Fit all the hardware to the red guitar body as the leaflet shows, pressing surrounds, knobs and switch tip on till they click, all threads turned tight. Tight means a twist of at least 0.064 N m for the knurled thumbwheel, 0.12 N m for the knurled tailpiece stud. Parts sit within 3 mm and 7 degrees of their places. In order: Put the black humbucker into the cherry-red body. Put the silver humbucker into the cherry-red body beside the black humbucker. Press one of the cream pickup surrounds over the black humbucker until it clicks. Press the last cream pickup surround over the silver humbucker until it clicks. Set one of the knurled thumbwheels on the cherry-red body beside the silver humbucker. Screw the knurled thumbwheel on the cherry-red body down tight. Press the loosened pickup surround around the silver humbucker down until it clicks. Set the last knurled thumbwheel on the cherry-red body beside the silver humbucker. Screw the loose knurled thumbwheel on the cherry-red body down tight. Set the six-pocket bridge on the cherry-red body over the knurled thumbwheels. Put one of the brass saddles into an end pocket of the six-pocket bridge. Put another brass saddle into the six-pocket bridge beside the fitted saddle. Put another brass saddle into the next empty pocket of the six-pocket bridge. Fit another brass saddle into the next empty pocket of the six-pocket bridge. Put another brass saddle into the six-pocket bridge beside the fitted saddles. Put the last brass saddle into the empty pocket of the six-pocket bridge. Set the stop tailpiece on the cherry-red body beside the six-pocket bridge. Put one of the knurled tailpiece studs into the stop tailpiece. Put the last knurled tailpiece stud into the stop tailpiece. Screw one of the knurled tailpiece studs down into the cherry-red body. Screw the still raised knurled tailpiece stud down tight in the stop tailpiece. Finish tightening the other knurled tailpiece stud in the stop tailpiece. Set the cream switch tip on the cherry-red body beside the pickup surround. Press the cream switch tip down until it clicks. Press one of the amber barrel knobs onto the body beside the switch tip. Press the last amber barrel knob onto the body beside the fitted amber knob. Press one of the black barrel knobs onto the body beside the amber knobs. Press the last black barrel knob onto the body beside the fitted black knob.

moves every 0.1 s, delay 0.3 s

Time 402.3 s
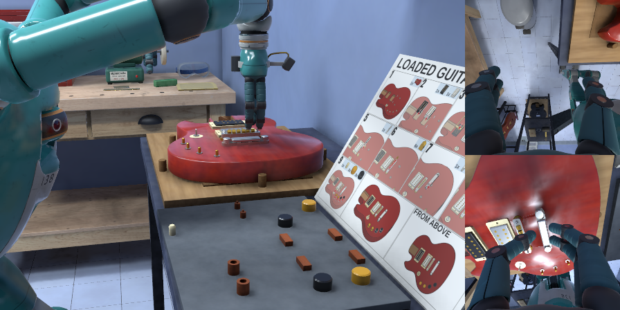C517 R507565524500600500507500400020t500481645i512518646m488518647e474510457 L440548616501600501513501401126t500575645i512426647m488426647e371510638

R500503500500500499500
hold
hold
hold
Rm500491500
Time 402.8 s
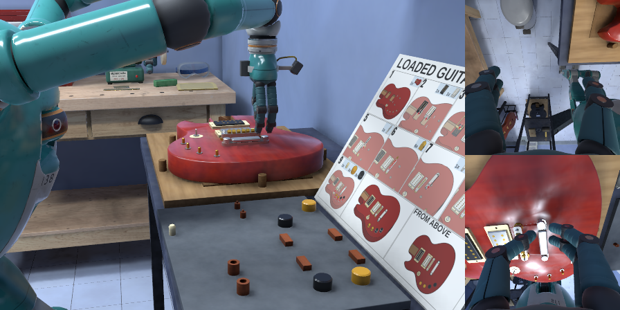C517 R510568524500600500516500401019t500481645i512518646m488517647e475512459 L440548616501600501513501401126t500575645i512426647m488426647e371510638

Rm500480491
Rm500480491
Rm500486492
Rm500491492
hold
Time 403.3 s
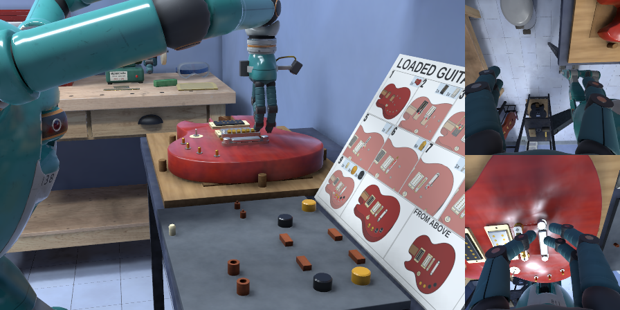C517 R510568524500600500516500401013t500481645i512518646m488504642e475512459 L440548616501600501513501401126t500575645i512426647m488426647e371510638

hold
Rm500499499
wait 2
R500505501
R501510501
R501511501
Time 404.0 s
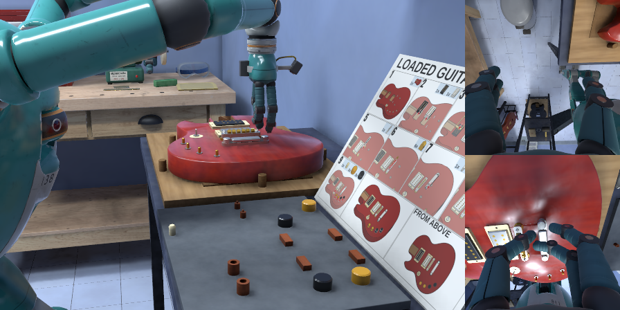C517 R510568524500600500516500401007t500481645i512518646m488492633e475512459 L440548616501600501513501401126t500575645i512426647m488426647e371510638

R500508500
R500506500
R500504500
R500503500
R500502500
